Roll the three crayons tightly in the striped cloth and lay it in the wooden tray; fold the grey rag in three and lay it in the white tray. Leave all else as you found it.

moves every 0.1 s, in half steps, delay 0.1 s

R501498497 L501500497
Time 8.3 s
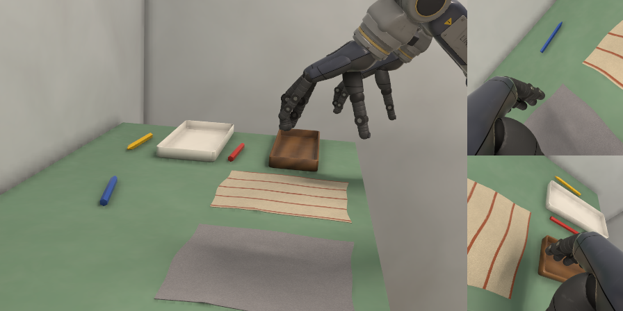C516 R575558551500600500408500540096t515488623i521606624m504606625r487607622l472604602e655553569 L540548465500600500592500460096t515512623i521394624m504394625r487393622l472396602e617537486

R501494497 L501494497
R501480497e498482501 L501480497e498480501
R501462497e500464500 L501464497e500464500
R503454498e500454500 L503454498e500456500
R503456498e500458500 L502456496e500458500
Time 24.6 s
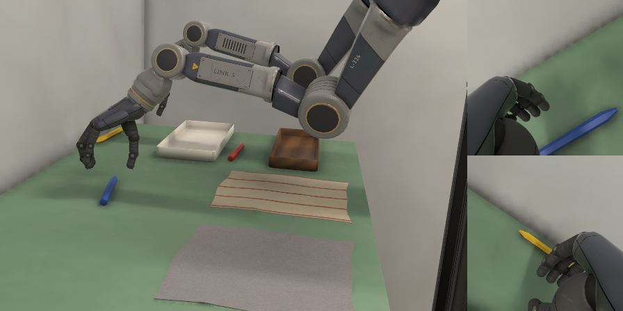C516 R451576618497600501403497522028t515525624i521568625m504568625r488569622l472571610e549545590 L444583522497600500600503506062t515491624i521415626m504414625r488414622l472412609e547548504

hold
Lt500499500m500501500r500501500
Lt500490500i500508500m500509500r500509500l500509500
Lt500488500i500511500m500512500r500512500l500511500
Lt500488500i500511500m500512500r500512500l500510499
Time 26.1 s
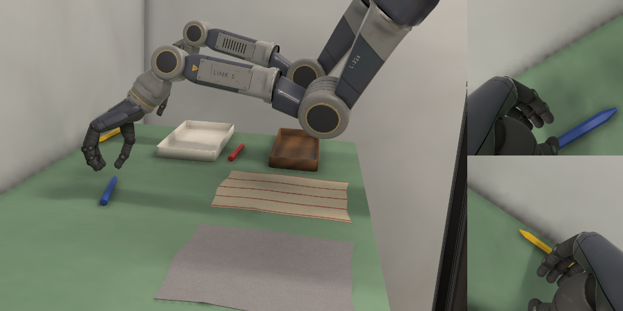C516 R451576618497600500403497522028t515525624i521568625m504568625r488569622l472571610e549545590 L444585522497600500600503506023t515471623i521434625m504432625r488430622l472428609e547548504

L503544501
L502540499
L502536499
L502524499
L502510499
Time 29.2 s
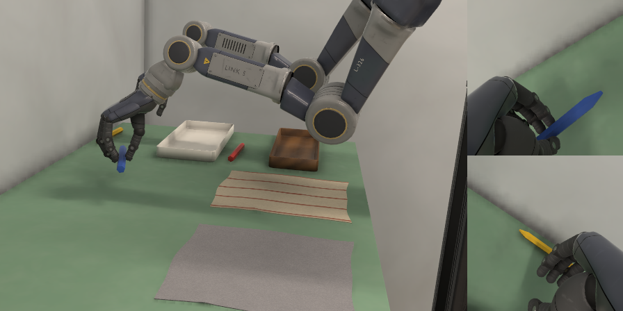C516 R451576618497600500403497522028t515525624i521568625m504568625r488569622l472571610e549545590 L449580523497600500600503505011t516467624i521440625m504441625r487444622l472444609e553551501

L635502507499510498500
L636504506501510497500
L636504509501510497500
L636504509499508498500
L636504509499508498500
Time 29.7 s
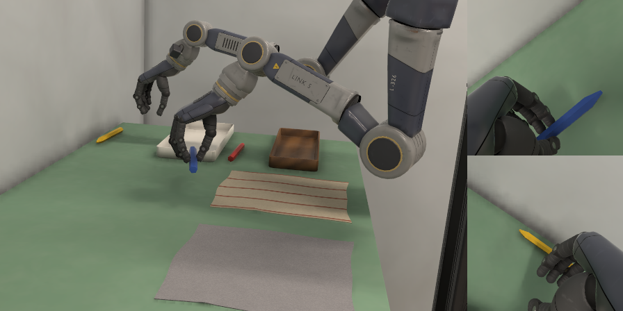C516 R451576618497600500403497522028t515525624i521568625m504568625r488569622l472571610e549545590 L488579525496600501600504495011t516467624i521440625m504441625r487444622l472444609e575560481

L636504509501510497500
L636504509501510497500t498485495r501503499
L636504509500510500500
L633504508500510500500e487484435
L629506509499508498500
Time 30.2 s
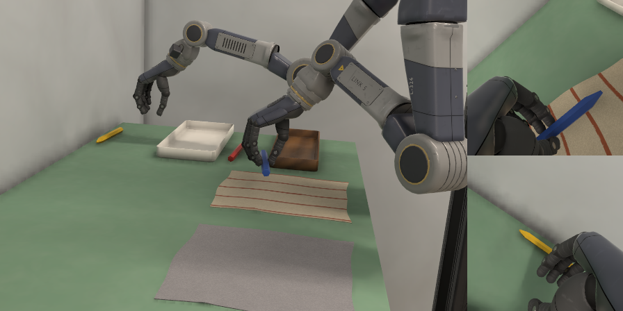C516 R451576618497600500403497522028t515525624i521568625m504568625r488569622l472571610e549545590 L525580528496600501599504486011t515467624i521440625m504441625r487444622l472444609e582559456

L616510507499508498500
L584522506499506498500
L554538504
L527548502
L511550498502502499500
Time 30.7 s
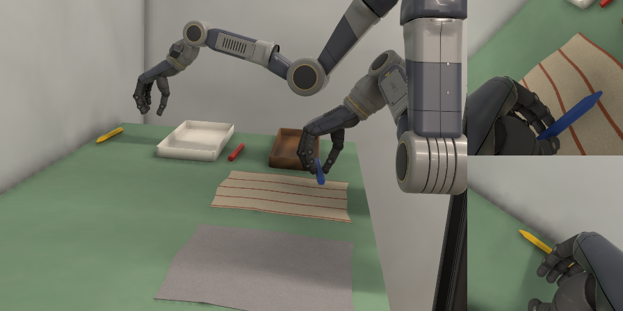C516 R451576618497600500403497522028t515525624i521568625m504568625r488569622l472571610e549545590 L551585530497600501598503480011t515467624i521440625m504441625r488444622l472444609e577556448

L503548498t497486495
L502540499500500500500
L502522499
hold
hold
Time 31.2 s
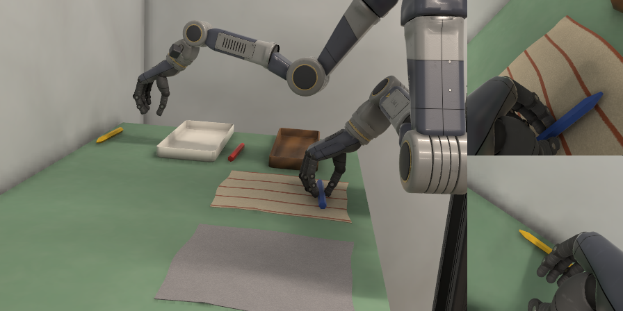C516 R451576618497600500403497522028t515525624i521568625m504568625r488569622l472571610e549545590 L552596530497600501598503480011t515467624i520440625m504441625r487444622l472444609e578555445

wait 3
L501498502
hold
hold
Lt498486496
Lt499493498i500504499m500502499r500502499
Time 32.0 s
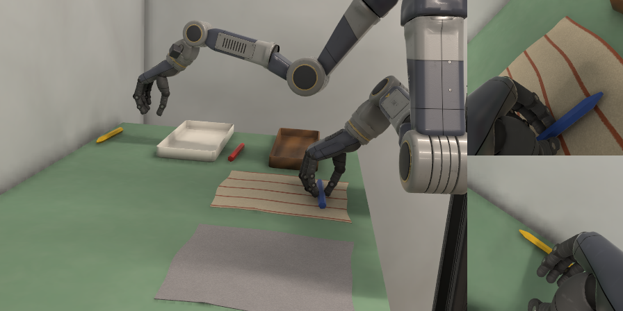C516 R451576618497600500403497522028t515525624i521568625m504568625r488569622l472571610e549545590 L552596530497600501598503480011t515467624i520441625m504441625r487444622l472444609e578555446

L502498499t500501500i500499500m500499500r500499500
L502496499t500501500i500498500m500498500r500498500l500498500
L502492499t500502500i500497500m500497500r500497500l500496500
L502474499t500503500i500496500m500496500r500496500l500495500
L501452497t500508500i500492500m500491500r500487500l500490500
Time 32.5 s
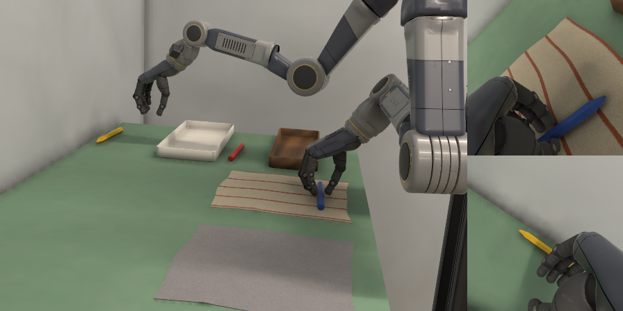C516 R451576618497600500403497522028t515525624i521568625m504568625r488569622l472571610e549545590 L552594530497600501598503480016t515469625i521438625m504439625r487442622l472441609e578555446

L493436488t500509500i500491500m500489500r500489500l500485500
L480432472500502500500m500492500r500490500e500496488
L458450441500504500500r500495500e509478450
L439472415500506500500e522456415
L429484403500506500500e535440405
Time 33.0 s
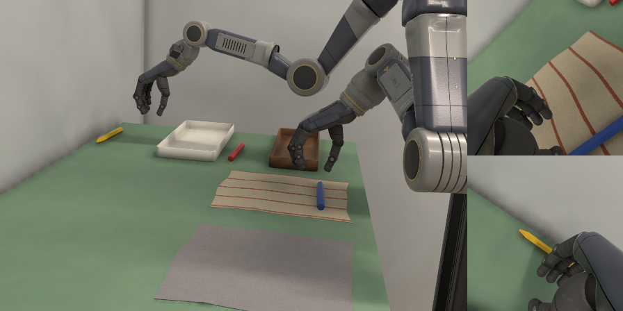C516 R451576618497600500403497522028t515525624i521568625m504568625r488569622l472571610e549545590 L545579521497600501597503477035t515478625i521428625m504428625r487428622l472426609e579554442

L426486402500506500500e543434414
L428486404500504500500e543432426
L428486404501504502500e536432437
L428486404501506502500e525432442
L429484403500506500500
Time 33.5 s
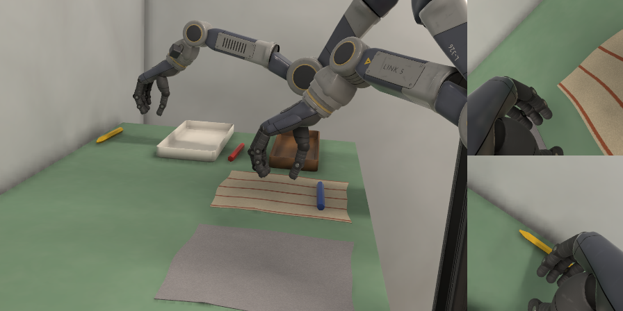C516 R451576618497600500403497522028t515525624i521568625m504568625r488569622l472571610e549545590 L524576495498600501596502472035t515479625i521428625m504428625r487427622l472426609e589536419

L430484407500504500500e517454470
L435486416501504502500e524480492
L452488436e519498504
L471492457499502503500e510508508
L487496480e504508507
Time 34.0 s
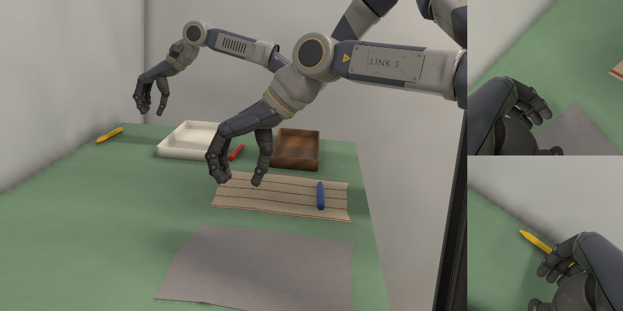C516 R451576618497600501403497522028t515525624i521568625m504568625r488569622l472571610e549545590 L507572473498600502595503468035t515479625i521428625m504428625r487427622l472426609e593526412

L497498495500500500500e499506503
hold
L503500501
hold
R504498502 B500500501
R505498504 B500499502
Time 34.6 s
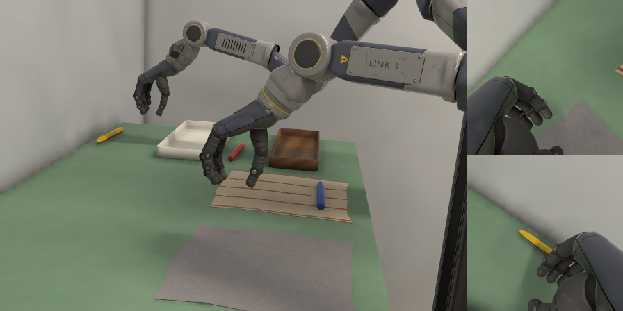C516 R451576618497600501403497522028t515525624i521568625m504568625r488569622l472571610e549545590 L506572471497600501595503468035t515479625i521428625m504428625r487427622l472426609e594527413

R504500507 B499498504
R506500510500502500500 B498498506
R509498514500504500500 B498497507
R511498514500504500500 B498497509
R511500517500504500500 B498496510
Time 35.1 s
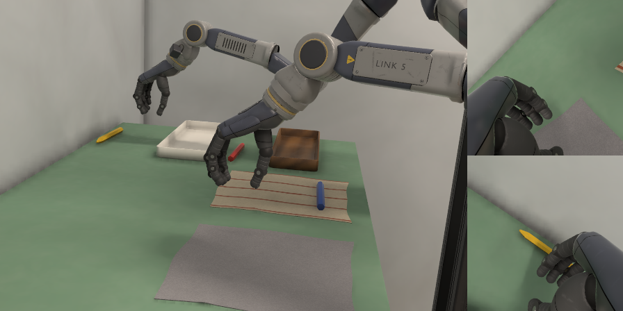C516 R451576618497600501402497522028t515525624i521568625m504568625r488569622l472571610e549545590 L508572470497600501595503470035t515479625i521428625m504428625r487427622l472426609e597527414

R512500519500504500500 B497495512
R511498521500506500500 B497495513
R513498525500506500500 B497495515
R516498525500506500500 B496494516
R516498525500508500500 B496493517
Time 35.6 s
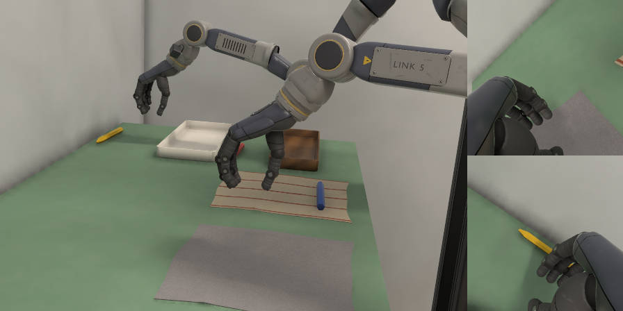C516 R451576618498600501402497522028t515525624i521568625m504568625r488569622l472571610e549546591 L513572468497600501597503474035t515479625i521428625m504428625r487427622l472426609e604527416

R518498529500508500500 B496493518
R516500530500508500500 B495493519
R518500532500508500500 B495492520
R520498532500508500500 B495492521
R520498535500510500500 B495492522
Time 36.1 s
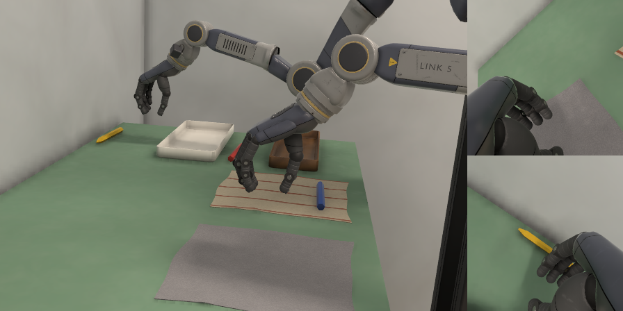C516 R451576619498600501403498522028t515525624i521568625m504568625r488569622l472571610e549547592 L519572465497600501598503481035t515479625i521428625m504428625r487427622l472426609e614527420

R520500535500510500500 B495491523
R520498535500510500500 B495491523
R521500537500510500500 B494491524
R523500537500510500500 B494491524
R523498537500510500500 B494490524
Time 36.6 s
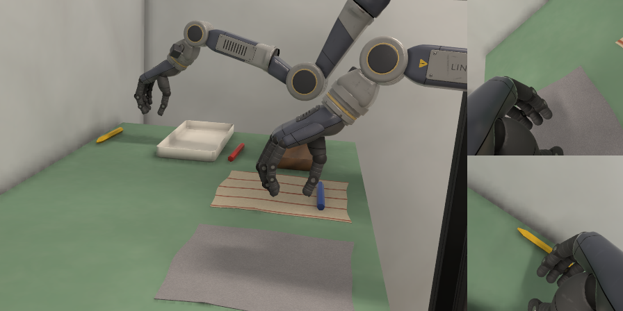C516 R451576619498600500403498523028t515525624i521568625m504568625r488569622l472571610e549548593 L529572462497600501599503490035t515479625i521428625m504428625r487427622l472426609e626527425

R522498538500510500500 B494490524
R521500537500510500500 B495491525
R521500537500510500500 B495491525
R520498535501508502500 B494491524
R521498537500508500500 B494491523
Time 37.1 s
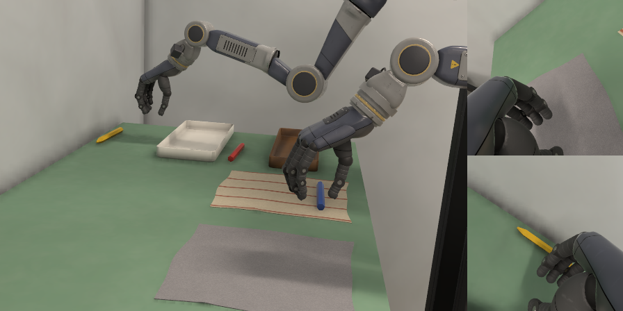C516 R451576619497600500403497523028t515525624i521568625m504568625r488569622l472571610e549550594 L539572460497600500600503500035t515479625i521428625m504428625r487427622l472426609e639527432

R523498537500510500500 B495491523
R521498537500510500500 B495491523
R519500533500510500500 B495491522
R518500532500508500500 B495492521
R519500530500508500500 B495492521
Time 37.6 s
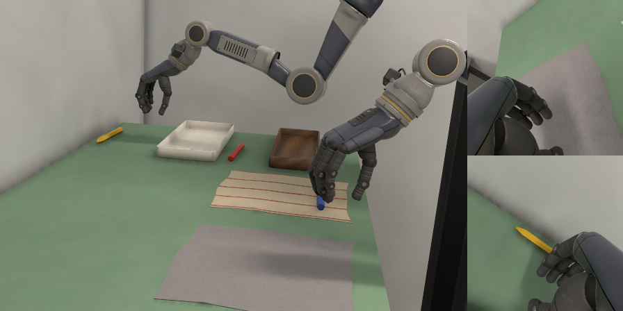C516 R452576620497600500403497523028t515525624i521568625m504568625r488569622l472571610e549551594 L548572459497600500600503508035t515479625i521428625m504428625r487427622l472426609e650527440

R519498530500508500500 B495492520
R518498529500508500500 B496493519
R515498528500508500500 B496494517
R512500523500506500500 B496494516
R513500520500506500500 B496494515
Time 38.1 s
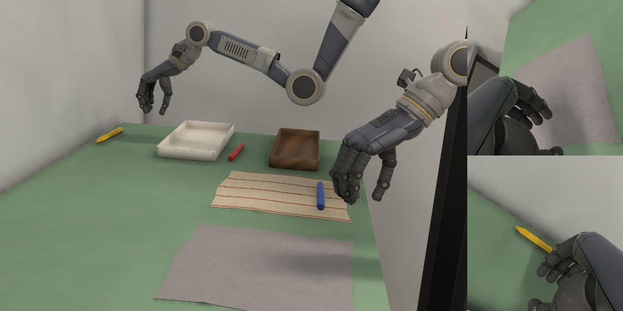C516 R452576620497600500403497523028t515525624i521568625m504568625r488569622l472571610e549552595 L555572459497600500599503515035t515479625i521428625m504428625r487427622l472426609e659527447

R513498520500506500500 B497495514
R513498520500504500500 B497495512
R511500517500504500500 B498496511
R509500514500504500500 B498496509
R507498512 B498497507
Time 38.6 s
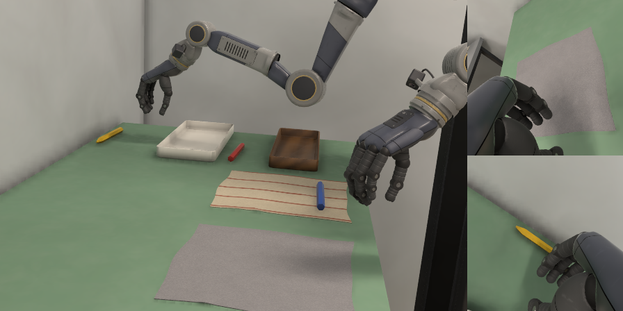C516 R452576620497600500403497523028t515525624i521568625m504568625r488569622l472571610e549553595 L561572459497600500598503520035t515479625i521428625m504428625r487427622l472426609e665527453

R506498510500502500500 B498498506
R505498508500502500500 B499499505
hold
B500499501
hold
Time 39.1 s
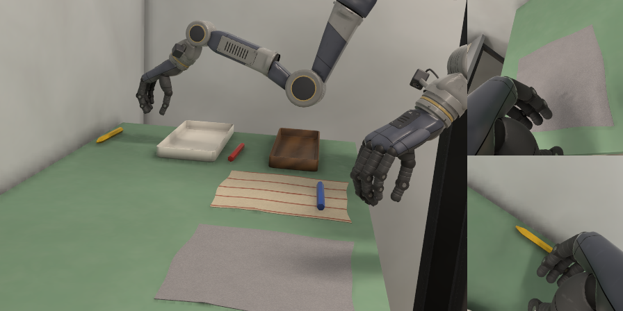C516 R452576620497600500403497523028t515525624i521568625m504568625r488569622l472571610e548553595 L562572459497600500598503522035t515479625i521428625m504428625r487427622l472426609e668527455

hold
hold
R503498501
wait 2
R481508507500500504500
R456518513502500506500
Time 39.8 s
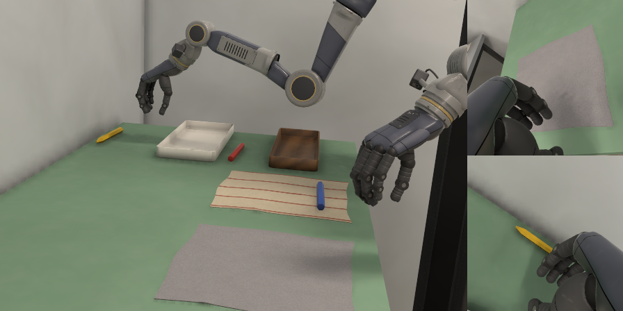C516 R452576620497600501403497523028t515525624i521568625m504568625r488569622l472571610e548553595 L562572459497600500598503522035t515479625i521428625m504428625r487427622l472426609e668527455

R435528520503500508500
R423534525503498512500
R420536527504498514500
R422532526504500514500
R436526519503500512500
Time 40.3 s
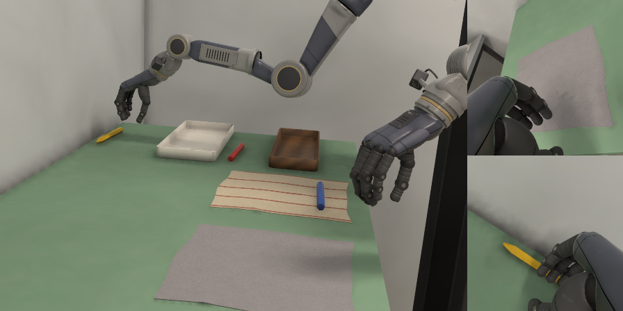C516 R434584626489599503403489521028t515525624i521568625m504568625r488569622l472571610e539547598 L562572459497600500598503522035t515479625i521428625m504428625r487427622l472426609e668527455

R455518514501500509500
R478508509
hold
hold
R502498499501500502500
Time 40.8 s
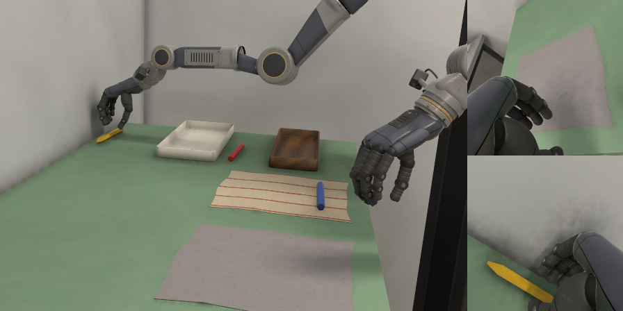C516 R423589629484599504404483521028t515525624i521568625m504568625r488569622l472571610e531542601 L562572459497600500598503522035t515479625i521428625m504428625r487427622l472426609e668527455

hold
R500502500
R495510503
R489520505
R489524505
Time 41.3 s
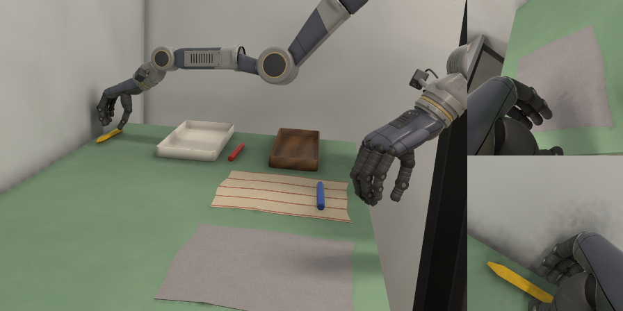C516 R422590629483599504404483521028t515525624i521568625m504568625r488569622l472571610e531541601 L562572459497600500598503522035t515479625i521428625m504428625r487427622l472426609e668527455

R493524504
R498520501499498498500
R506516498498498494500
R511510498497500488500
R511506498497500483500
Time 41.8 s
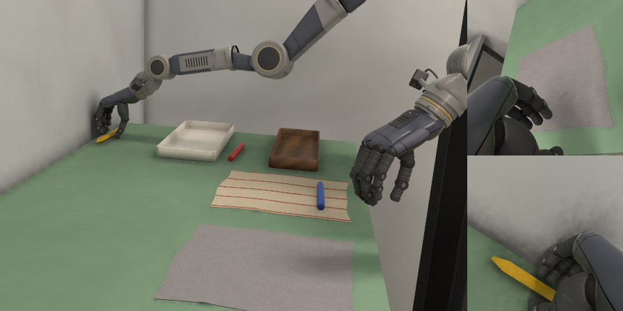C516 R421596630486599503403485520028t515525624i521568625m504568625r488569622l472571610e528538603 L562572459497600500598503522035t515479625i521428625m504428625r487427622l472426609e668527455

R509502499
hold
Rt500499500
hold
hold
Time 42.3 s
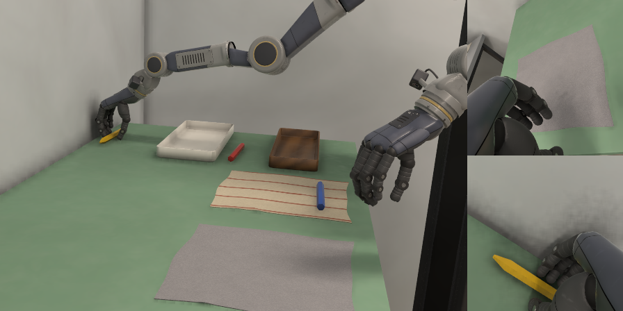C516 R422597629493600502402493521027t515526624i521568625m504568625r488569622l472571610e526536604 L562572459497600500598503522035t515479625i521428625m504428625r487427622l472426609e668527455

Rt500503500i500496500m500496500r500495500l500496500
Rt500504500m500495500l500495500
Ri500495500m500495500r500495500l500495500
Rt500504500i500495500m500495500r500495500l500494500
Rt500503500i500495500m500495500r500495500l500494500
Rt500504500i500495500m500495500r500495500l500494499
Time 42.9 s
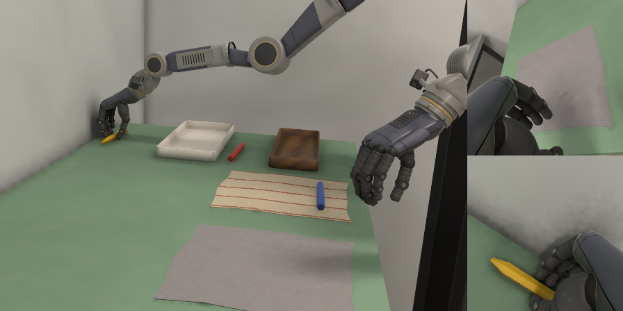C516 R422597629493600502402493521019t515529624i521563625m504563625r488564622l472566610e526536604 L562572459497600500598503522035t515479625i521428625m504428625r487427622l472426609e668527455

Rt500504500i500495500m500495500r500494500l500493499
Rt500501500i500499500m500499500r500494500
Rt500506498i500498499m500499499
Rt501512496i499495498m500498498r500498499
Rt501516495i499493497m500497498r500497499
